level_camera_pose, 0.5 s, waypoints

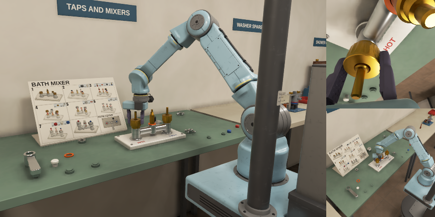R -94 293 1087, 0 100 0, 98 0 -20, 47. Base. Camera 397, 0 21 98, 100 -1 0
R476573522500600500598500480047 B500500500

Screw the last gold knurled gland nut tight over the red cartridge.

R472573517500600500527500404038
